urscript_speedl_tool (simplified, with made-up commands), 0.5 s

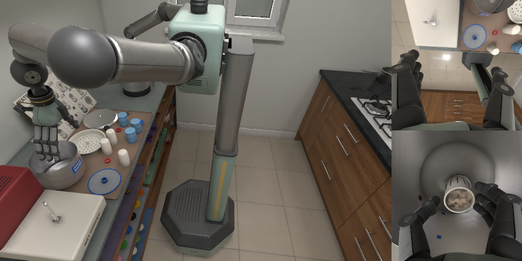R -409 774 1461, -3 100 -1, -99 -3 15, 66, tips 0 -41 145, 23 40 147, 0 43 147, -23 40 147. L -407 502 515, 0 100 0, 12 0 99, 126, tips 0 76 145, 23 -74 147, 0 -74 147, -23 -74 147. Base. Camera 1723, 2 66 75, 100 -3 0

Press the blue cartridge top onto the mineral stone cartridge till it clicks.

right: speedl(in_tool([0.000, 0.002, -0.036, 0.00, 0.00, 0.00]), a=5)
right: rq_move(128)
right: set_thumb([0.000, 0.000, 0.000])
right: set_index([0.000, 0.000, 0.000])
right: set_middle([0.000, -0.006, 0.000])
right: set_ring([0.000, 0.000, 0.000])
left: speedl(in_tool([0.000, 0.000, 0.000, 0.00, 0.00, 0.00]), a=5)
left: rq_move(0)
left: set_thumb([0.000, 0.000, 0.000])
left: set_index([0.000, 0.000, 0.000])
left: set_middle([0.000, 0.000, 0.000])
left: set_ring([0.000, 0.000, 0.000])
set_base([0.000, 0.000, 0.000])
